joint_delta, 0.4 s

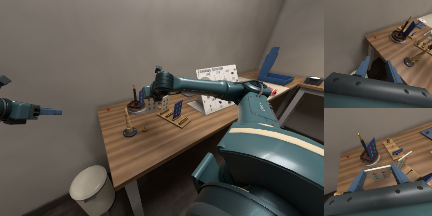R joints 103 79 -93 125 -134 78 72, 502 -401 1041, 75 -34 -57, -41 -91 1, 69. L joints 70 3 -29 60 -119 74 -29, 669 -24 1041, 40 -72 -57, -87 -49 0, 45. Torso joints 329. Base. Head -45 31. Camera 93 -64 1281, 61 -61 -51, -71 -70 0

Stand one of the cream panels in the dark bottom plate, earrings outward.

R515238444299487639677490 L501500500499501500500500 T499 B500500500 E501500
